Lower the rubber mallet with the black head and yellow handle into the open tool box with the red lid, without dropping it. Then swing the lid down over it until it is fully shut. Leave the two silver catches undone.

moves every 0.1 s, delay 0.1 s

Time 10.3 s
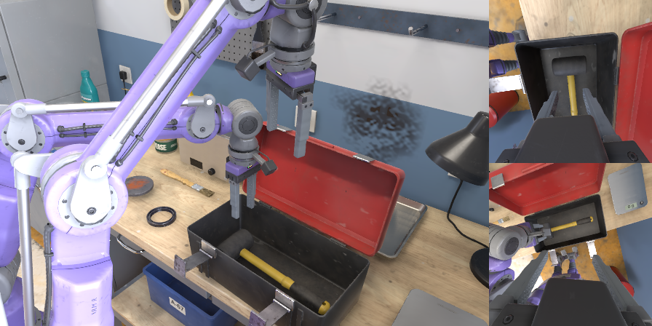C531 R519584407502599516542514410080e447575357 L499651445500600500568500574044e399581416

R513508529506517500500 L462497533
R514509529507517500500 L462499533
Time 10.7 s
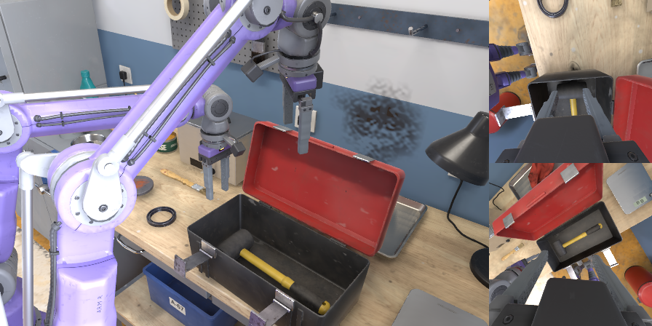C531 R525587418507597523521521404080e449575359 L484649458500600500568500574044e388578416

R515508529507517500500 L462499534
R514509528507517500500 L462499533
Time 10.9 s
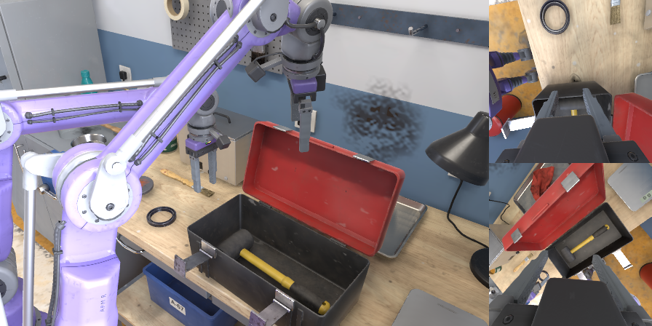C531 R529590426510596528504527404080e451576360 L474648468500600500568500574044e384576416

R514509528506517500500 L463498532
R514508528506517500500 L469498527
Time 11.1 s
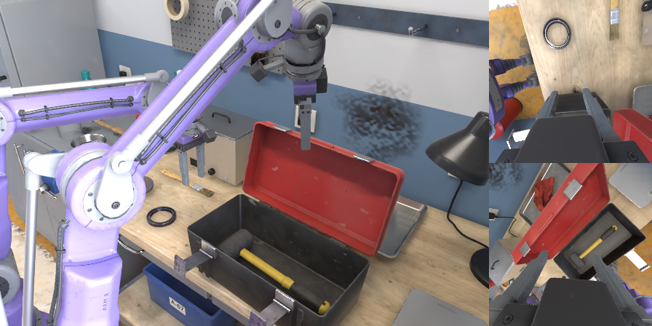C531 R532592433514594531492532406080e451576361 L465648475500600500568500574044e381576416

R515508528507517501500 L477499521
R515510528507517501500 L488500512
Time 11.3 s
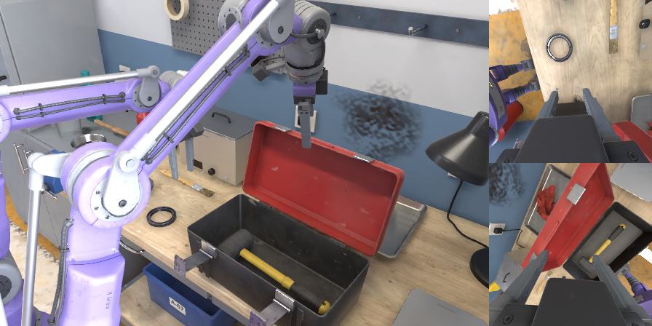C531 R535594439518593533479536409080e453577363 L458647482500600500568500574044e379575415

R515511527507517500500
R515512526506517500500 L500500500
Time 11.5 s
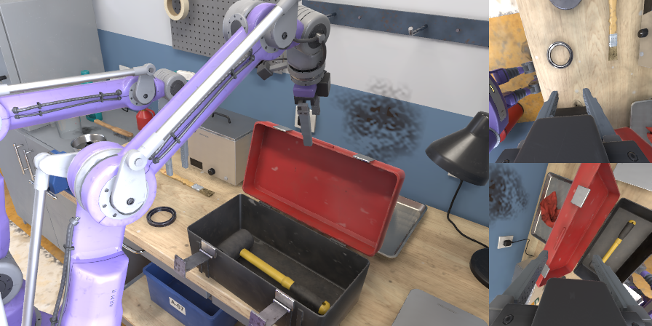C531 R539596445522591535467541415080e454578365 L455647485500600500568500574044e378575415

R514514524506517500500
R512514519506515500500
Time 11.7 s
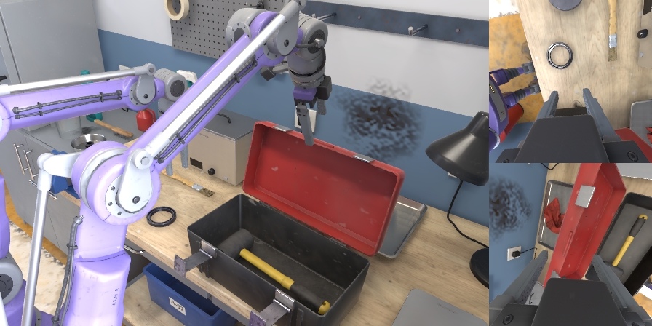C531 R542599451526589536457544422080e455579366 L455647485500600500568500574044e378575415

R509513514505512500500
R506510508503508500500
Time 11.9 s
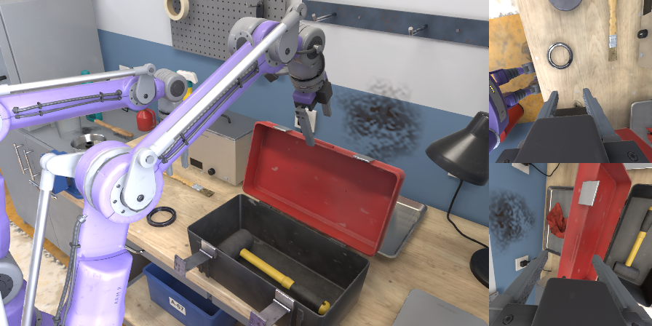C531 R545602455531588537448548430080e455579367 L455647485500600500568500574044e378575415

R504507504502505500500
hold
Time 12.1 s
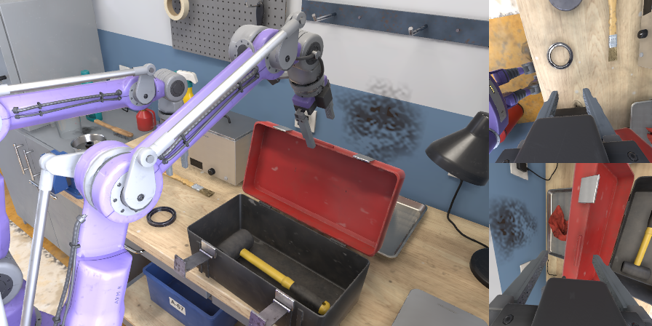C531 R547604457533587537443550435080e455579368 L455647485500600500568500574044e378575415

hold
hold
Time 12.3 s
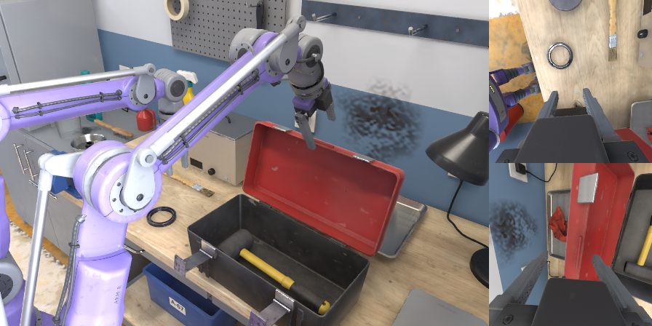C531 R547605458534587537442550436080e455579367 L455647485500600500568500574044e378575415

R504511505
R509523510
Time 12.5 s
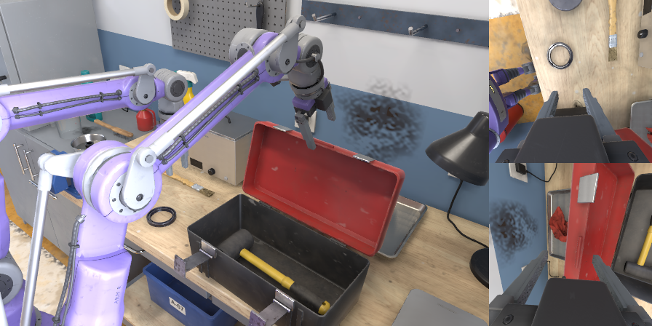C531 R547605458534587537442550436080e455579367 L455647485500600500568500574044e378575415

R512532514
R513536514500501500500
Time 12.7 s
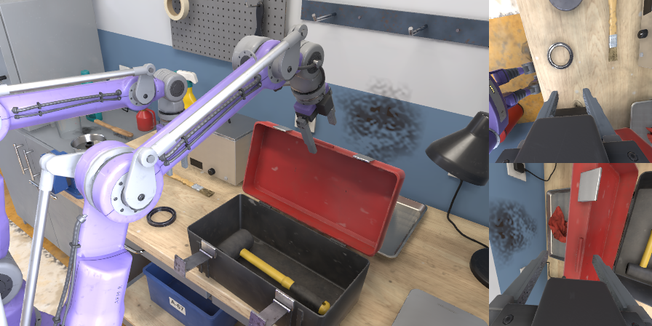C531 R548608459534586537442550436080e456579368 L455647485500600500568500574044e378575415

R509532510
R502524503500500500482
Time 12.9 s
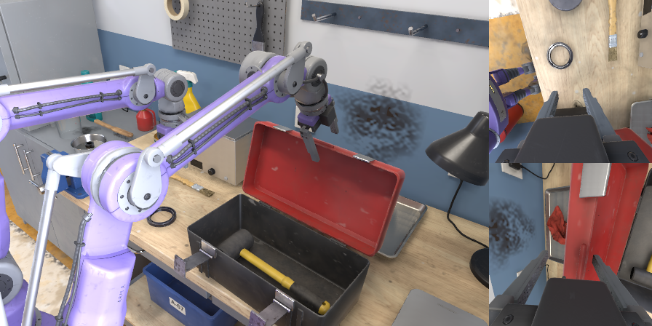C531 R552618463534586537441550437080e457580370 L455647485500600500568500574044e378575415

R492513491
R483502480
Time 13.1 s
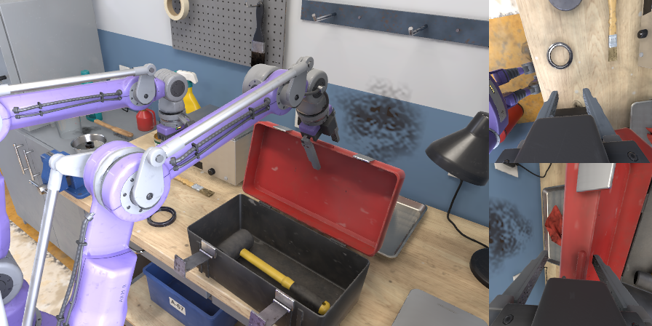C531 R553624464534586537441550437080e457580370 L455647485500600500568500574044e378575415

R477492474502500498500
R473490470503500497500
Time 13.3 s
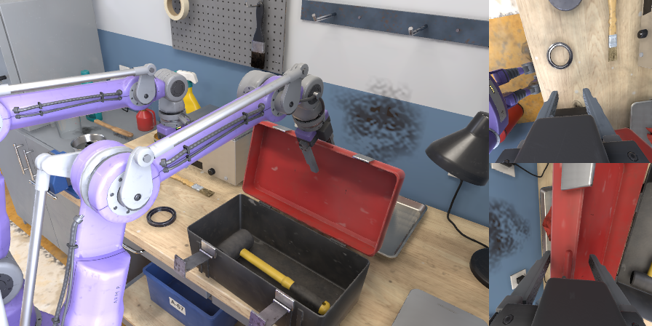C531 R550624460535586537442551437066e453578366 L455647485500600500568500574044e378575415

R470492466504500497500
R467496464504500497500
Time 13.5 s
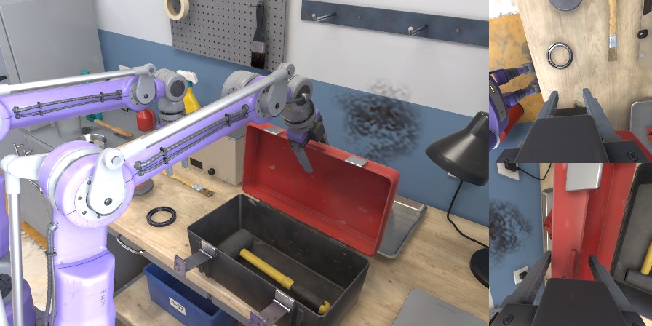C531 R544620454538583540444555439065e445574358 L455647485500600500568500574044e378575415

R467499463505500496500
R468501463505500496517
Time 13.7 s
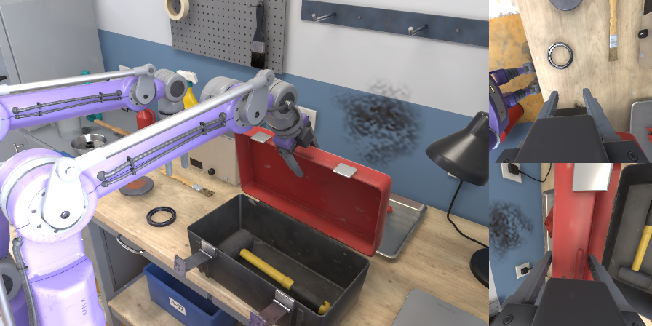C531 R537619446541580543445559441063e435573349 L455647485500600500568500574044e378575415

R468505463505500495500
R469512465506500495500
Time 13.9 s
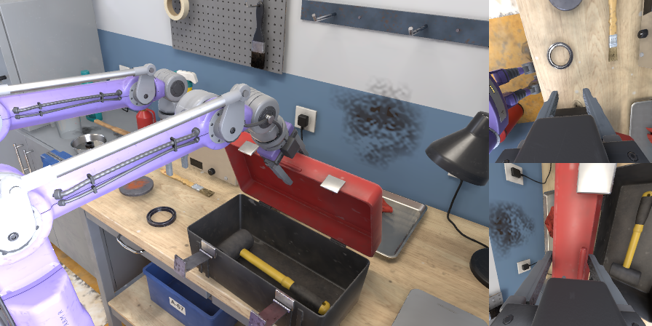C531 R529619438543577547448564444063e425573340 L455647485500600500568500574044e378575415

R471521468506500495500
R475528471505500495500
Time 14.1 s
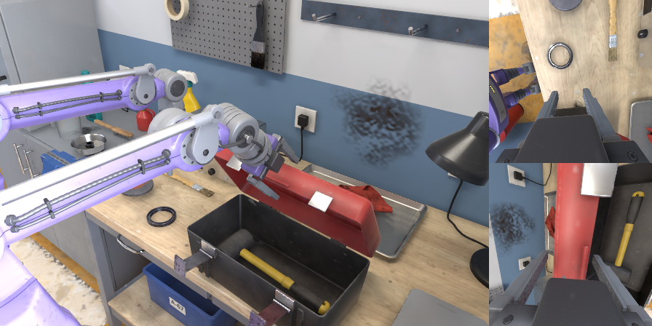C531 R524621433546574549450567446080e414576331 L455647485500600500568500574044e378575415

R478533475505500495500
R480536478505500496500
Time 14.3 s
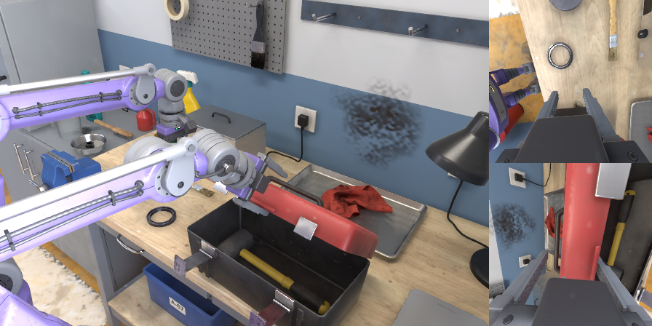C531 R516628424550568553454573450080e405580324 L455647485500600500568500574044e378575415

R482535481505500496500
R485531483504500496500
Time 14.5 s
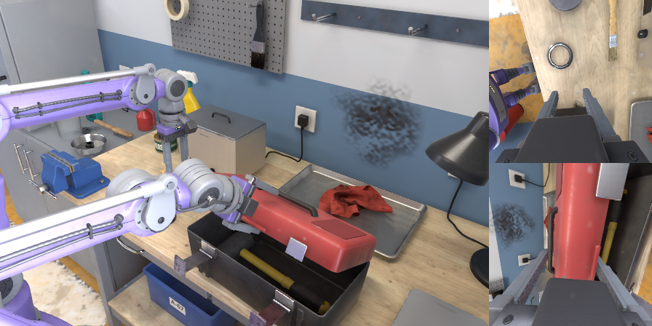C531 R512636419552564556456577453080e398584319 L455647485500600500568500574044e378575415

R488527487503500497500
R490524489503500498500
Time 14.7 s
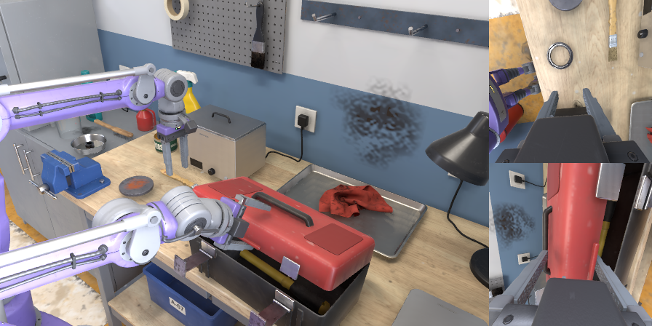C531 R508643416554560558459580456080e393588316 L455647485500600500568500574044e378575415

R492518491
R494513493
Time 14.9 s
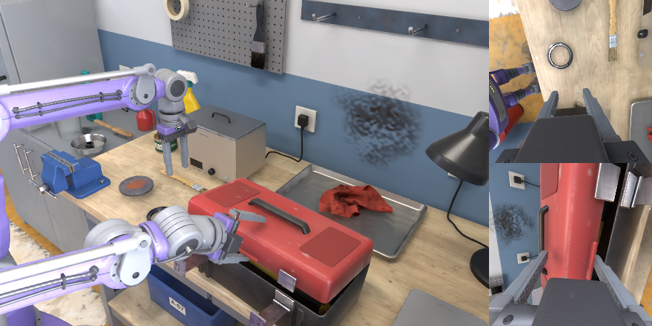C531 R506649413556558560461582458080e390591314 L455647485500600500568500574044e378575415

R497508496
R499504498
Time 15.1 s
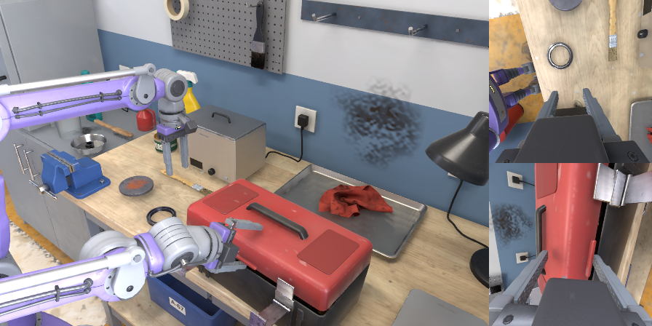C531 R504652412556557560461582458080e388592314 L455647485500600500568500574044e378575415

R499502499
R499502500500500500500
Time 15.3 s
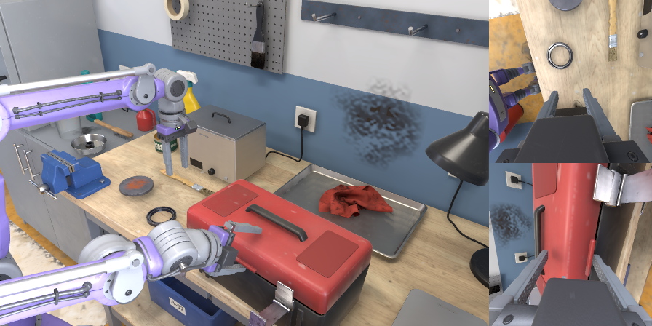C531 R504653411556557560461582458080e388592314 L455647485500600500568500574044e378575415

R499502500
R500502500
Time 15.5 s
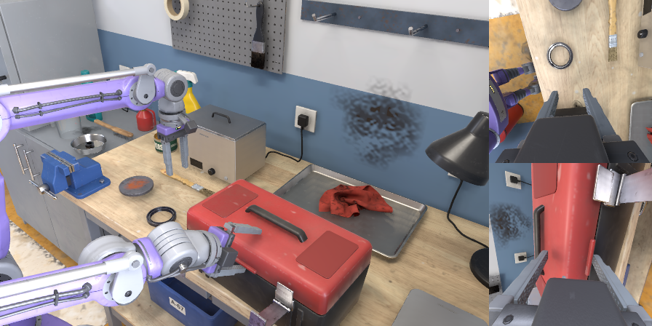C531 R504653411556557560461582458080e388592314 L455647485500600500568500574044e378575415

R500502500
R500502500
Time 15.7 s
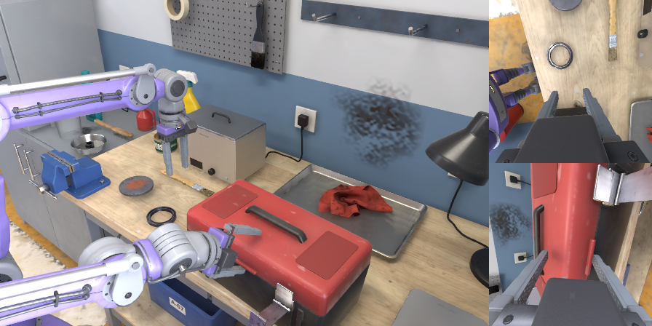C531 R504654411556557560461582458080e388592314 L455647485500600500568500574044e378575415

R499503499
R499503499
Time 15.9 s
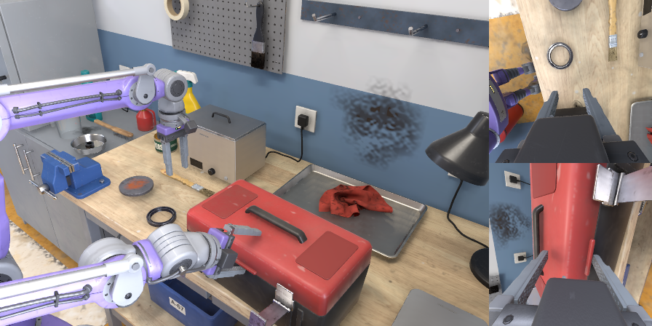C531 R504654411556557560461582458080e388592314 L455647485500600500568500574044e378575415

R500503500
R499502499
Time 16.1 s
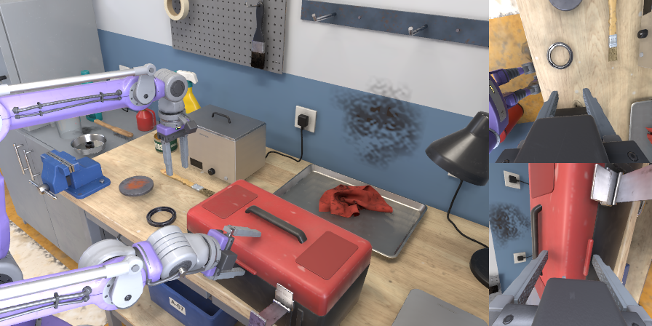C531 R504655411556557560461582458080e388592314 L455647485500600500568500574044e378575415

R496497496
R493491492
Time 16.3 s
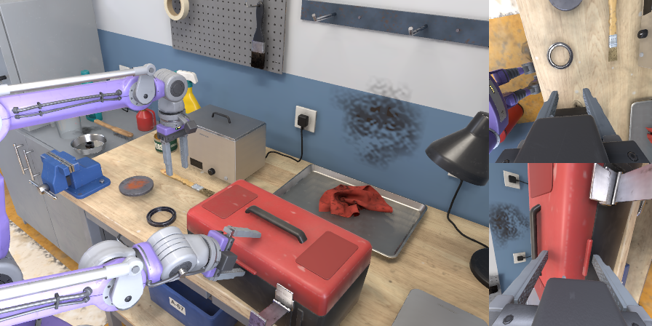C531 R504655411556557560461582458080e388592314 L455647485500600500568500574044e378575415

R492480491497500503500
R492471492493500506500
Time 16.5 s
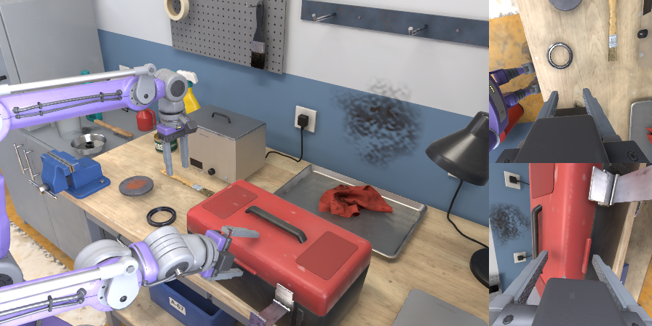C531 R502653409556557560461582458080e385596312 L455647485500600500568500574044e378575415

R495468494490500509500
R498469497488500510500
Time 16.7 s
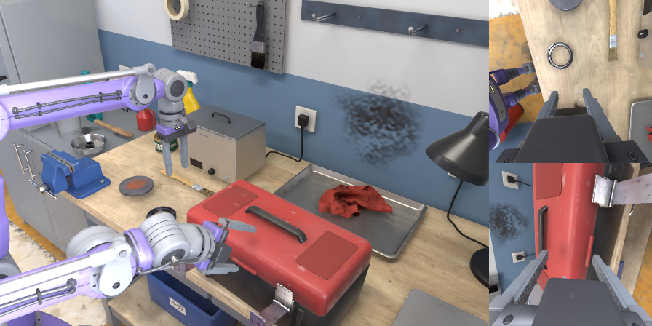C531 R500647407553563557457578454080e383597311 L455647485500600500568500574044e378575415

R499469498490500509500
R499472499493500506500
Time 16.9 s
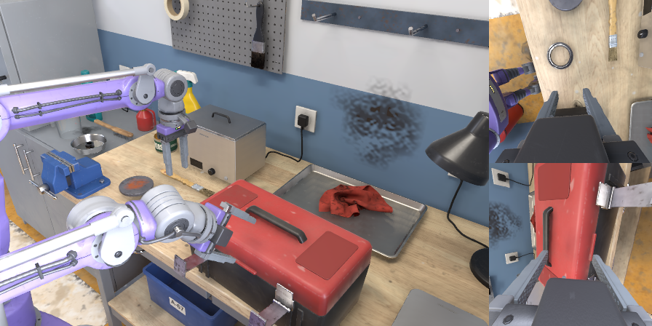C531 R500640406547572551451570447080e386594313 L455647485500600500568500574044e378575415

R499484499496500503500
R499495500499500501500
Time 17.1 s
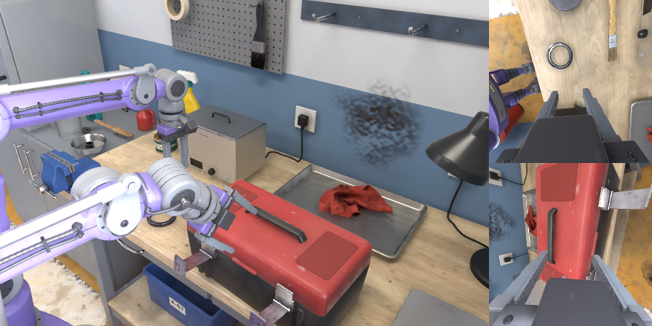C531 R499634406544577547448564444080e389591315 L455647485500600500568500574044e378575415

hold
hold
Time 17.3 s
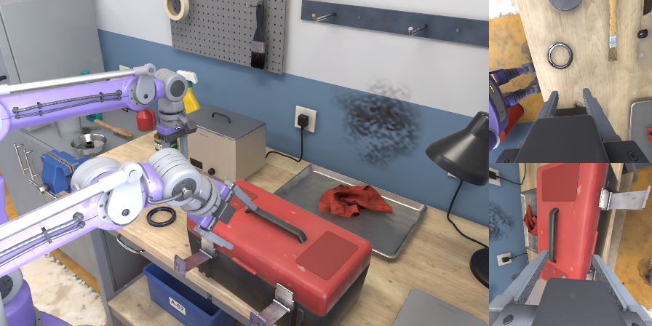C531 R499632406543578546447563443080e390591315 L455647485500600500568500574044e378575415

hold
hold
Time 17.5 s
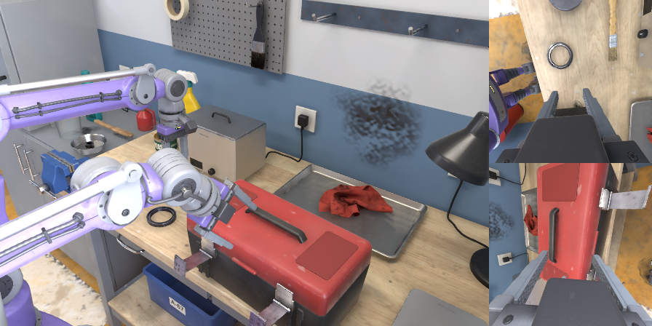C531 R499632406543578546447563443080e390591315 L455647485500600500568500574044e378575415

hold
hold
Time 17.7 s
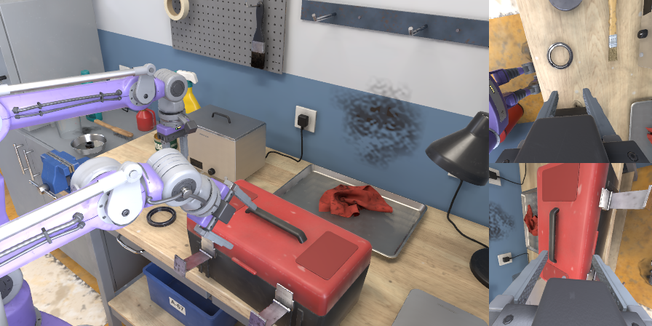C531 R499632406543578546447563443080e390591315 L455647485500600500568500574044e378575415

hold
hold
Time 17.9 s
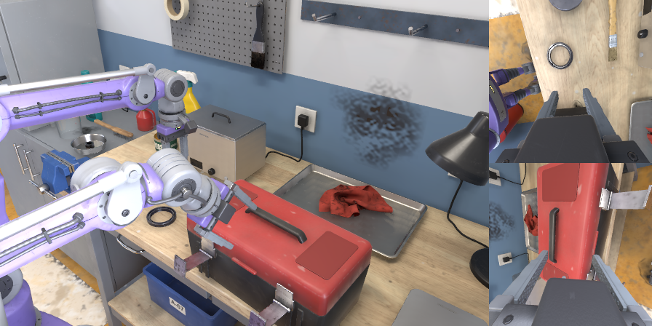C531 R499632406543578546447563443080e390591315 L455647485500600500568500574044e378575415

hold
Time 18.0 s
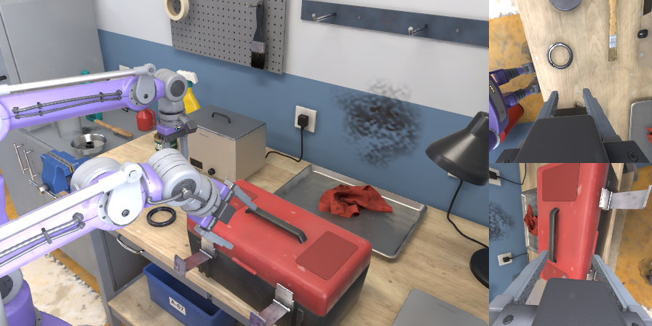C531 R499632406543578546447563443080e390591315 L455647485500600500568500574044e378575415

hold
hold
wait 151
done
